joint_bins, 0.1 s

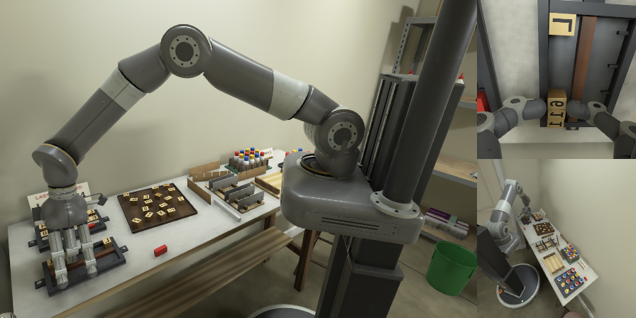R joints -13 60 3 74 -7 49 -143, 709 204 31, 3 12 -99, -77 63 5, 24, tips 0 -25 158, 30 123 159, 0 23 161, -30 124 158. Torso joints 860. Base. Camera 186 667 571, 15 -91 -39, -98 -18 6

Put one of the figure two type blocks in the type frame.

128 127 128 129 128 128 128 42 128 128 128 128 129 127 128 128 128 128 129 127 128 128 128 128
